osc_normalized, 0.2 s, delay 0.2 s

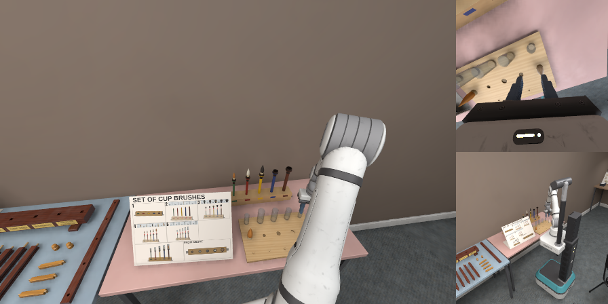R 438 -340 134, -1 1 -100, -38 -93 -1, 38. Base. Camera 10 131 819, 81 -18 -56, -22 -98 0

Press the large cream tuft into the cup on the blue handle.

[-0.015, -0.017, -0.048, 0.000, 0.000, 0.000, 0.31, 0.000, 0.000, 0.000]
